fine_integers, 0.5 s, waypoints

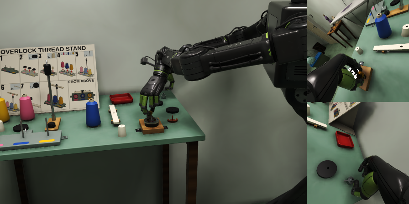R 518 -358 842, 9 -2 -100, 96 -25 9, 15, tips 17 26 106, 17 68 108, 6 43 74, -10 40 66, -21 39 60. L 521 -37 861, 0 0 -100, -42 -91 0, 19, tips 14 -29 125, 24 -63 126, 6 -64 126, -10 -40 66, -21 -39 59. Base. Camera 285 1137 1332, 17 -92 -34, -98 -18 -1
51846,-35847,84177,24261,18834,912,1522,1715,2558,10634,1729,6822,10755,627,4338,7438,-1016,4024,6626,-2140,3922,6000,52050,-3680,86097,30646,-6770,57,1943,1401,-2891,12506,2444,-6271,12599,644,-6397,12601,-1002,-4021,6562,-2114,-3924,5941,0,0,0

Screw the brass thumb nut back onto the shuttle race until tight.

51824,-35777,84143,24264,18839,908,1514,1728,2603,10707,1744,6759,10813,625,4340,7449,-1018,4025,6630,-2108,3926,6011,51951,-3650,85979,27353,-15228,58,186,1682,-4364,12032,2222,-5536,12326,556,-5610,12265,-1001,-4023,6164,-2021,-3928,5608,-5,-1,1
